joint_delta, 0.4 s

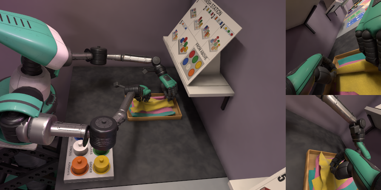R joints 103 13 -98 85 -108 34 -156, 559 173 837, 11 18 -98, 51 83 21, 0, tips 15 44 122, 20 57 125, 4 55 124, -13 53 121, -28 54 110. L joints 86 34 -65 49 113 -57 -61, 722 182 838, 16 -24 -96, -49 82 -29, 0, tips 14 -45 122, 21 -56 126, 4 -56 124, -13 -52 122, -27 -54 109. Torso joints 158. Base. Camera 390 -809 1694, 14 76 -64, 99 -10 10

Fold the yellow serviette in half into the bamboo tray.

R504497505498504503499500t502513494i500490496m500497499r500500500l500500500 L495510509512507503494500t503487494i500513495m501503498r500499500l500500500 B500500500
